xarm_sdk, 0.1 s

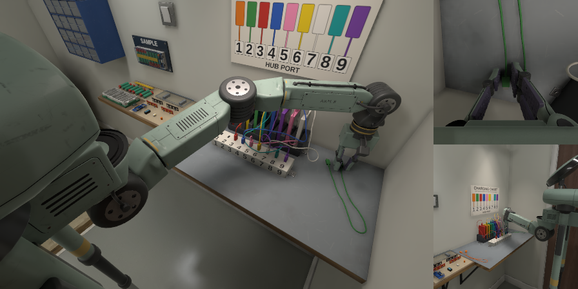R 779 -377 20, 0 0 -100, -29 96 0, 22. Base. Camera 168 -330 534, 58 47 -66, 60 -80 -4
arm.set_servo_cartesian([778.8, -377.1, 19.6, -179.9, 0.0, -162.9])
arm.set_gripper_position(153)
base.move(0.0, 0.0, 0.0)

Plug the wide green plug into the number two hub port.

arm.set_servo_cartesian([785.5, -375.1, 20.2, -179.9, 0.1, -162.9])
base.move(-0.1, 0.0, 0.0)
